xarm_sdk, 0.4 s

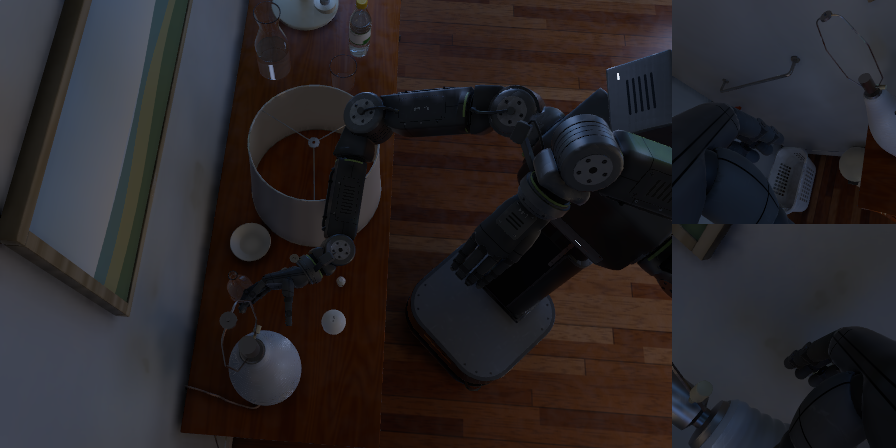R 675 -264 351, 85 53 0, 53 -85 0, 81, tips 13 -11 103, 18 89 104, 3 90 105, -11 90 102, -24 88 86. L 409 -45 761, 0 0 -100, -100 0 0, 81, tips 13 10 103, 18 -89 104, 3 -89 105, -11 -90 102, -24 -88 86. Camera 743 23 1554, -24 -27 -93, -76 65 1
right.set_servo_cartesian([674.6, -264.2, 351.3, 45.7, -89.8, 166.5])
right.set_gripper_position(850)
right.move_thumb(12.5, -10.5, 103.2)
right.move_index(17.7, 89.1, 104.2)
right.move_middle(3.3, 89.7, 105.2)
right.move_ring(-10.5, 90.0, 102.1)
right.move_little(-23.7, 87.9, 85.7)
left.set_servo_cartesian([409.2, -45.0, 761.0, 179.9, 0.1, -90.0])
left.set_gripper_position(850)
left.move_thumb(12.6, 10.3, 103.3)
left.move_index(17.8, -89.0, 104.3)
left.move_middle(3.3, -89.5, 105.3)
left.move_ring(-10.6, -90.1, 102.1)
left.move_little(-23.7, -87.8, 85.8)

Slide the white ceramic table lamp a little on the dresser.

right.set_servo_cartesian([720.2, -235.8, 346.9, 202.7, -89.7, 9.4])
right.move_thumb(12.5, -10.3, 103.3)
right.move_index(17.8, 89.0, 104.3)
right.move_middle(3.3, 89.6, 105.3)
right.move_ring(-10.6, 89.9, 102.2)
right.move_little(-23.7, 87.8, 85.8)
left.set_servo_cartesian([409.0, -44.9, 761.0, 180.0, 0.1, -90.0])
